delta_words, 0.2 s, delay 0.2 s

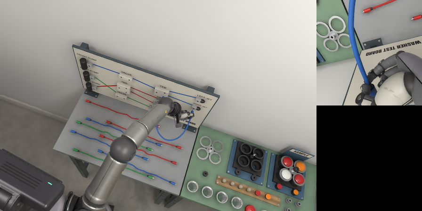R 294 1165 517, 97 24 8, -24 96 13, 0, tips 15 31 90, 16 45 92, 5 38 53, -8 36 46. Base. Camera 1443, 10 89 44, 99 -11 0

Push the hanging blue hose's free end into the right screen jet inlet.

R right 3 down 1 away 11 cw 1 open 1t502514492i503487491m500500500r500500500 B500500500
